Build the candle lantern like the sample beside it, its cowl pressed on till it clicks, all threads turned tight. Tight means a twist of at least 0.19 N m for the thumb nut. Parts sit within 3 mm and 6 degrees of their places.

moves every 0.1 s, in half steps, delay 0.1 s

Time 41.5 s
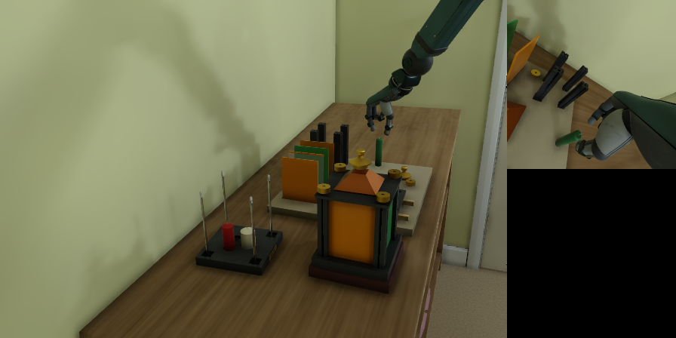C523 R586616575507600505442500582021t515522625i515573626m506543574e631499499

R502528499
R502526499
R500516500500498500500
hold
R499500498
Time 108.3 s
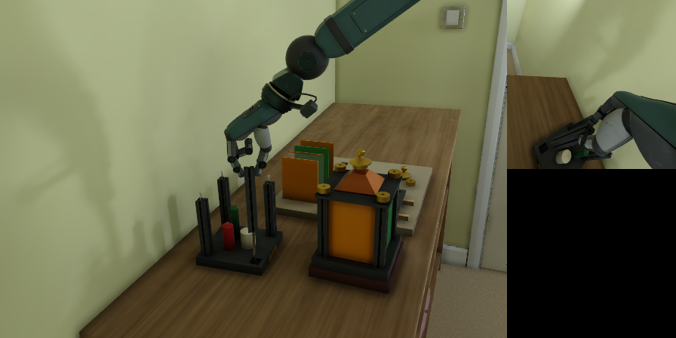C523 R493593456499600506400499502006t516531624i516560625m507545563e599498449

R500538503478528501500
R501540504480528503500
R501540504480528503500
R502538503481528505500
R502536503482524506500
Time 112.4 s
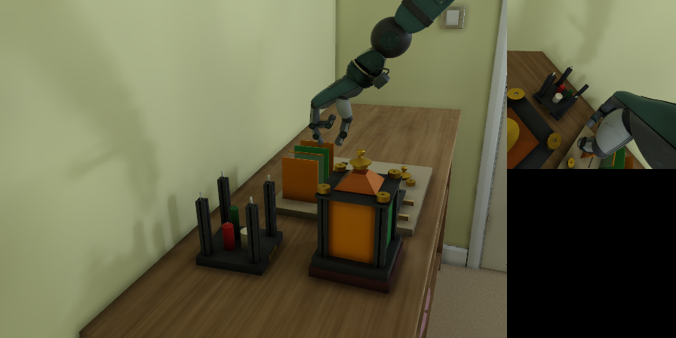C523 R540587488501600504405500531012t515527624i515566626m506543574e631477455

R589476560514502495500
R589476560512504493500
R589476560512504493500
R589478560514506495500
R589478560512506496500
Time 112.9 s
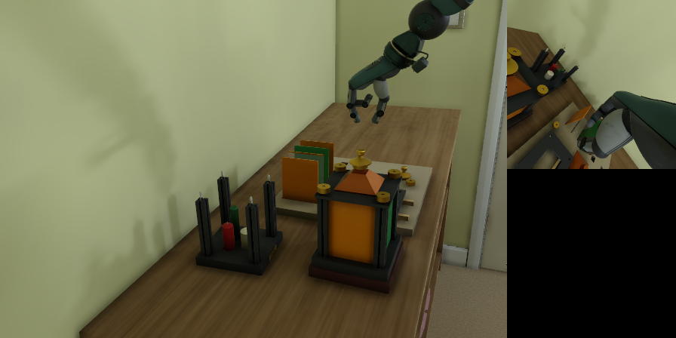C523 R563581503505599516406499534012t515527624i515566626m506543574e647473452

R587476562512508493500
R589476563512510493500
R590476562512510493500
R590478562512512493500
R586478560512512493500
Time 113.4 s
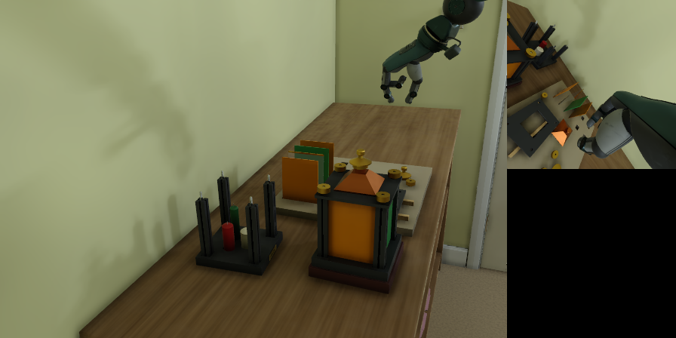C523 R586575518511596525409500542012t515527624i515566626m506543574e658471446

R576480553511510494500
R560484542508508494500
R539490528505506496500
hold
hold
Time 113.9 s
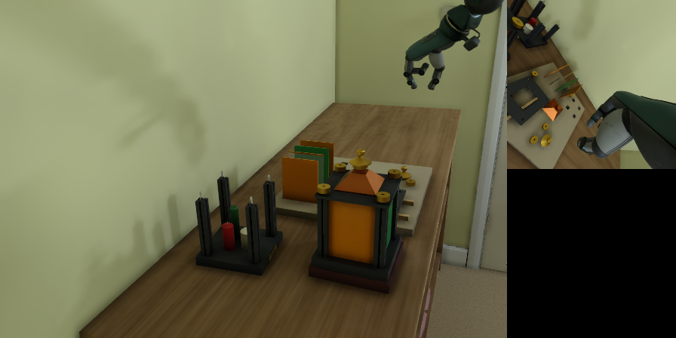C523 R598571527516594530412500547012t515527624i515566626m506543574e662471443

R502500503
hold
hold
hold
B500500505
B500500513
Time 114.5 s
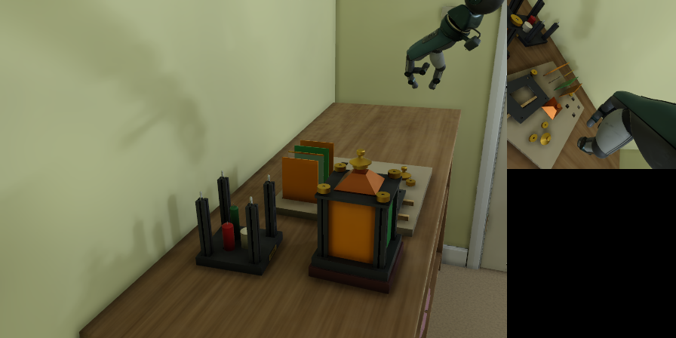C523 R598571527516594530412500547012t515527624i515566626m506543574e662471443

B500500524
B500500533
R499500498 B500500542
B500500550
B500500558
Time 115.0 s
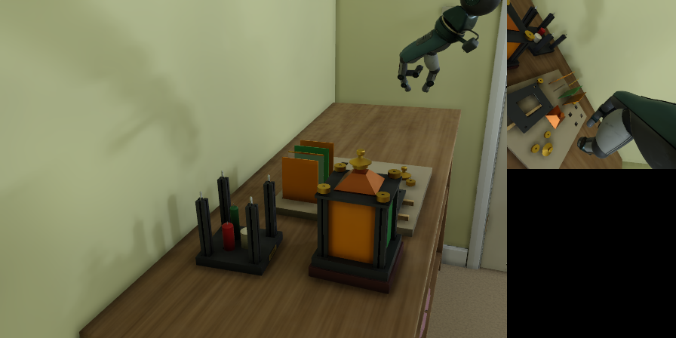C523 R590571518513594532407500537012t515527624i515566626m506543574e662471441

B500500564
B500500570
R499500498 B500500575
B500500579
B500500582
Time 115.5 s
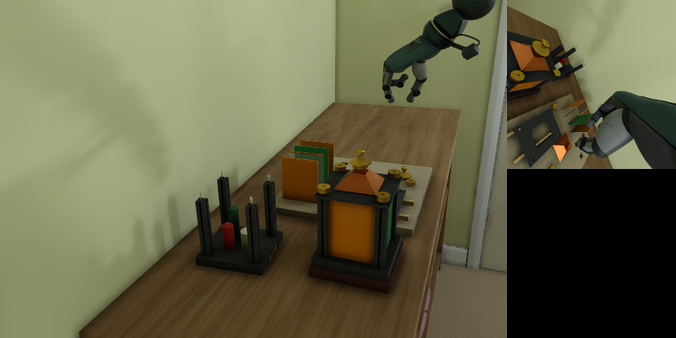C523 R574571494504594534401500513012t515527624i515566626m506543574e663471437

B500500584
B500500584
B500500584
B500500582
B500500579
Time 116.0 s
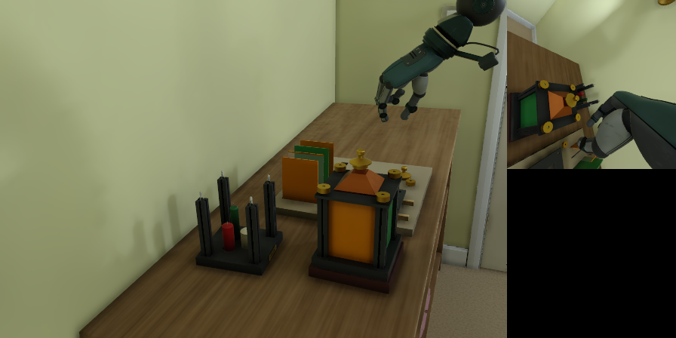C523 R564571461494594533402500482012t515527624i515566626m506543574e666471434

B500500575
B500500570
R500500500 B500500563
B500500556
B500500549
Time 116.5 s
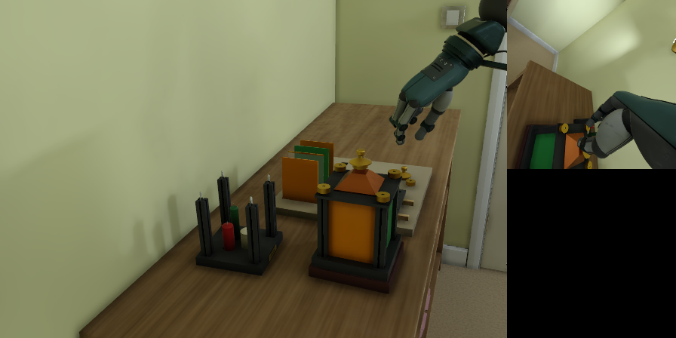C523 R563571432486594531409500458012t515527624i515566626m506543574e669471432

R500500500 B500500541
B500500531
B500500521
R500500500 B500500512
R498500501 B502500504
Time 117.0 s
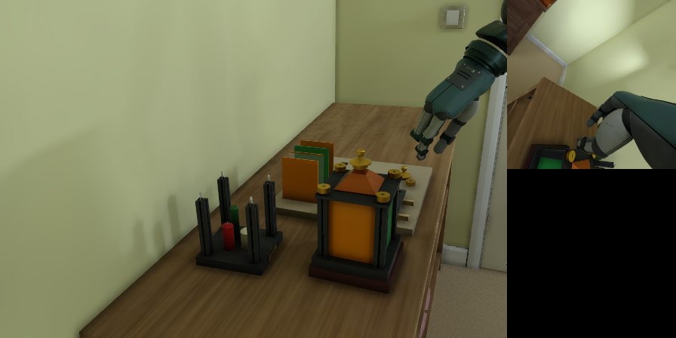C523 R566571418482594529415500447012t515527624i515566626m506543574e670471431

B509500500
B519500499
B530500500
B541500500
B550500500
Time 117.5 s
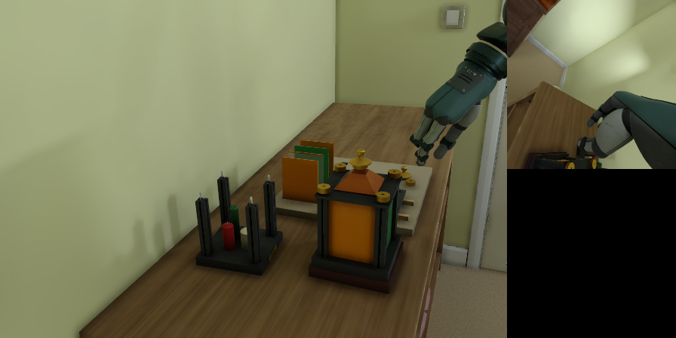C523 R562571410482594529415500447012t515527624i515566626m506543574e665471420

B557500499
B562500499
B567500500
R500500500 B570500500
B570500500
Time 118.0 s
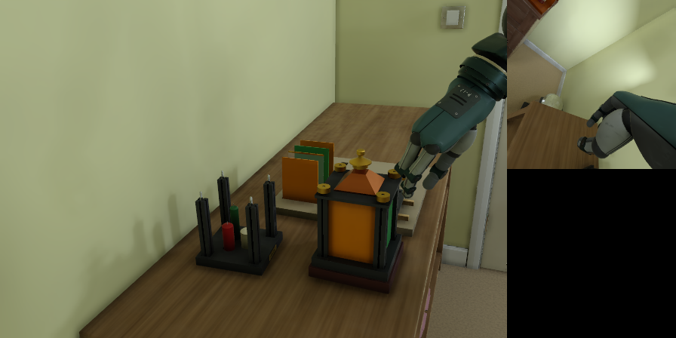C523 R547571381482594529415500447012t515527624i515566626m506543574e650471391

B568500499
B565500500
B560500500
B553500500
B545500500
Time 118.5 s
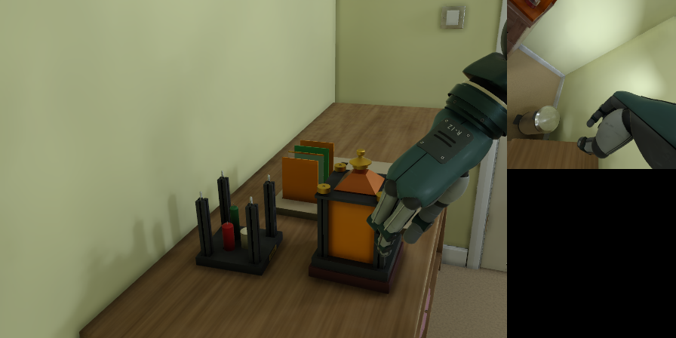C523 R532571350482594529415500447012t515527624i515566626m506543574e636471361

B536500500
B527500500
B515500500
B505500498
B500500491
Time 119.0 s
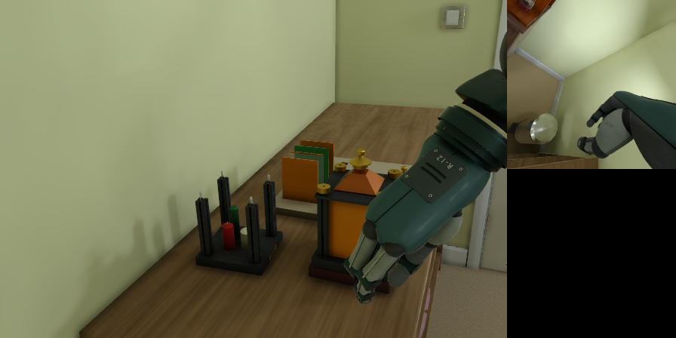C523 R525571337482594529415500447012t515527624i515566626m506543574e630471350

B499500480
R499500498 B500500467
B500500456
B500500446
R501500502 B500500438
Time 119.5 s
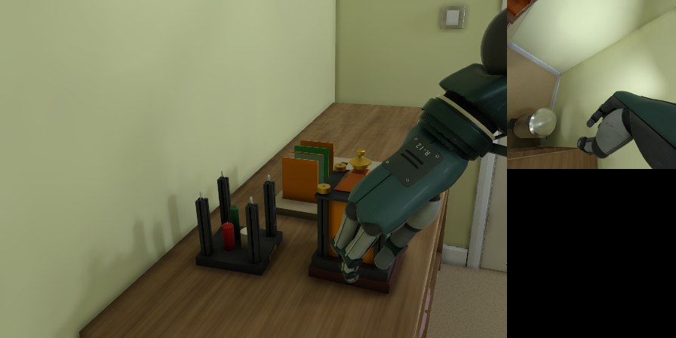C523 R524571350485594531410500457012t515527624i515566626m506543574e629471351

B500500431
R498500501 B500500425
B500500422
B500500420
B500500419
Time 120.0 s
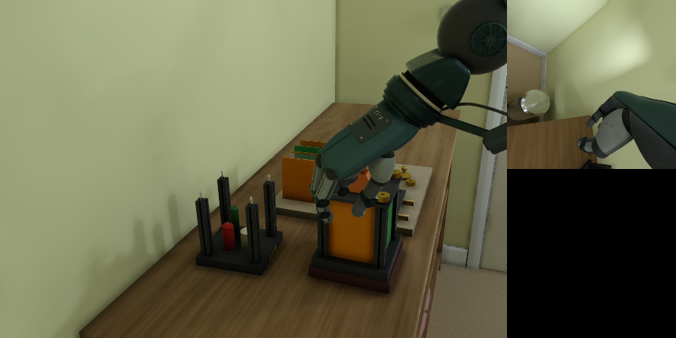C523 R524571380494594534402500482012t515527624i515566626m506543574e626471354

B500500421
R501500502 B500500424
B500500430
B500500436
R500500500 B500500445
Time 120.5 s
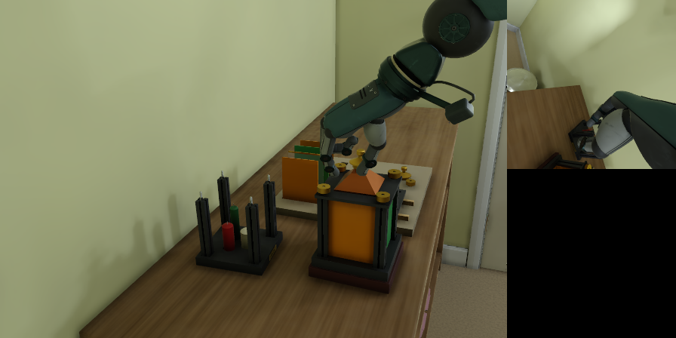C523 R533571410503594534400500509012t515527624i515566626m506543574e623471357

B500500455
B500500467
R500500500 B500500478
B500500490
R500500497
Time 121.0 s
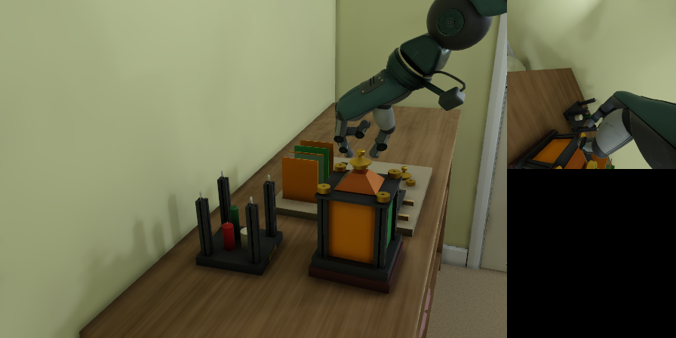C523 R539571423508594533403500523012t515527624i515566626m506543574e623471358

hold
hold
hold
R500480510497506500500
R499464521494512502500
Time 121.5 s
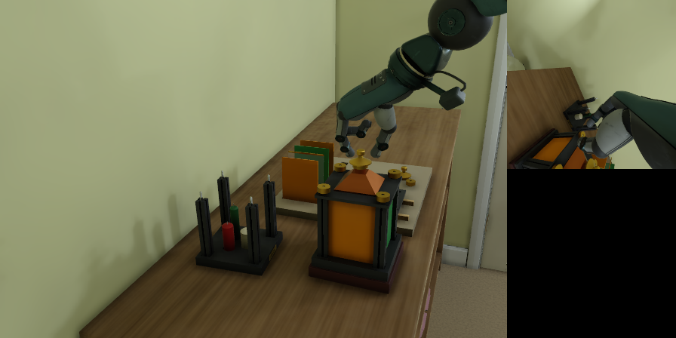C523 R540571423508594533403500523012t515527624i515566626m506543574e623471358

R499474538488522504500
R497498552485530507500
R496512561485532507500
R499514561485534507500
R502514562484534509500
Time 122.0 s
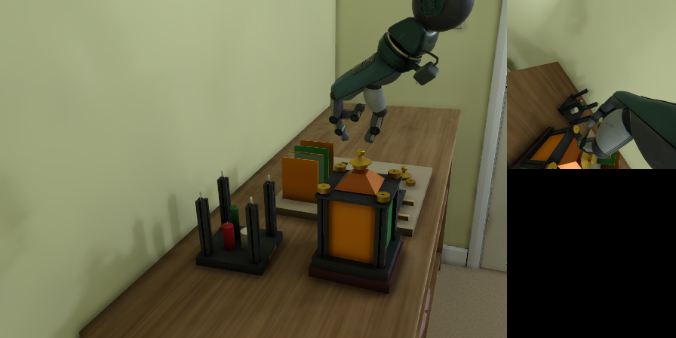C523 R539568434510598519410500544012t515527624i515566626m506543574e616472364

R500514560486534511500
R500514560486534511500
R502514562487534513500
R503516560488534514500
R502516559490534513500
